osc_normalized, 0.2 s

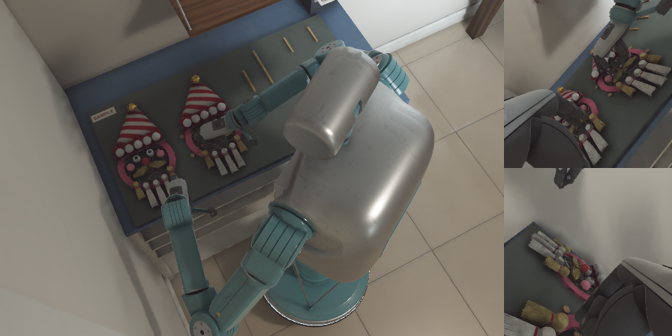R 465 -5 63, 24 22 -95, 70 64 33, 0, tips 21 44 80, 17 48 125, 6 43 74. L 378 209 162, 0 0 -100, -77 64 0, 96, tips 15 12 123, 21 -106 124, 4 -106 125. Base. Camera -78 497 1553, 23 -32 -92, -84 -55 -2

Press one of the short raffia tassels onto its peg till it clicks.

[-0.004, 0.041, -0.041, -0.001, -0.001, -0.041, 1.00, 0.000, 0.000, 0.000, 0.000, 0.000, 0.000, 0.000, 0.000, 0.000, 0.000, 0.000, 0.000, 0.000, 0.000, 0.000, -1.00, 0.000, 0.000, 0.000, 0.000, 0.000, 0.000, 0.000, 0.000, 0.000, 0.000, 0.000, 0.000]
